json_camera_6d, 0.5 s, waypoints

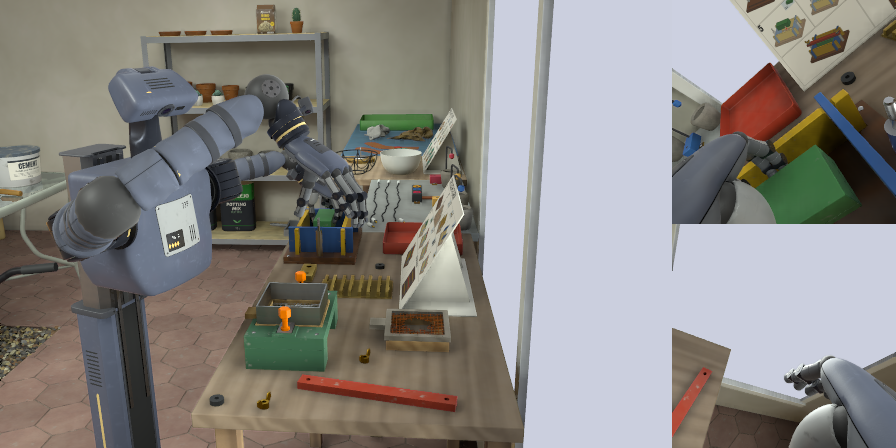R -10 -17 1129, 2 96 29, 90 11 -42, 96, tips 15 -12 123, 21 106 124, 4 106 125, -13 107 122, -28 104 102. L -36 -16 2145, 3 95 31, -99 0 11, 50, tips 15 -13 124, 24 -78 125, 6 -78 125, -10 -43 56, -22 -42 51. Base. Camera 704, -2 -96 -29
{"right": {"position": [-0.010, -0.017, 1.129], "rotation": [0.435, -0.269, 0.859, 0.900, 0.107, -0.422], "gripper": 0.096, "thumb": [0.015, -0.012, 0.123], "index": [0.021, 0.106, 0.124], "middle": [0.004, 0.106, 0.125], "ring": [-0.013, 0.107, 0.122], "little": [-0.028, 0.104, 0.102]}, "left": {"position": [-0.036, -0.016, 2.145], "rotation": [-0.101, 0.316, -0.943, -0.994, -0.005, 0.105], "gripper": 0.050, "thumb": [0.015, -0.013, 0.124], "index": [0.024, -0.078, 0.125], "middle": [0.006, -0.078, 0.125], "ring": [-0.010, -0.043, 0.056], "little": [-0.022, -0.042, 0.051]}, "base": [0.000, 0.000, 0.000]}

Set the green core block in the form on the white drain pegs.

{"right": {"position": [-0.010, -0.017, 1.129], "rotation": [0.435, -0.269, 0.859, 0.900, 0.107, -0.422], "gripper": 0.096, "thumb": [0.015, -0.012, 0.123], "index": [0.021, 0.106, 0.124], "middle": [0.004, 0.106, 0.125], "ring": [-0.013, 0.107, 0.122], "little": [-0.028, 0.104, 0.102]}, "left": {"position": [-0.036, -0.007, 2.148], "rotation": [-0.101, 0.318, -0.943, -0.994, -0.004, 0.105], "gripper": 0.036, "thumb": [0.018, -0.043, 0.117], "index": [0.022, -0.062, 0.122], "middle": [0.006, -0.063, 0.121], "ring": [-0.010, -0.043, 0.056], "little": [-0.021, -0.041, 0.052]}, "base": [0.000, 0.000, 0.000]}
